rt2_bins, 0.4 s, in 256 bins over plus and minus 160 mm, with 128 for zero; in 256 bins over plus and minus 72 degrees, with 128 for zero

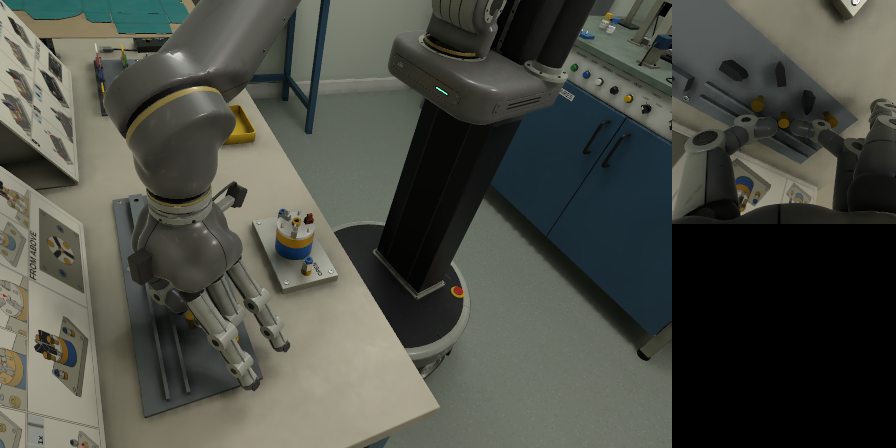R 743 270 879, 2 2 -100, -43 90 1, 15, tips 0 -20 158, 30 115 165, 0 18 160, -30 114 165. Base. Camera 841 601 1357, -51 -55 -66, -81 56 16

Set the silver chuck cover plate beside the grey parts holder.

0 128 128 159 126 129 128 229 128 128 128 128 131 125 128 128 128 128 130 126 128 128 128
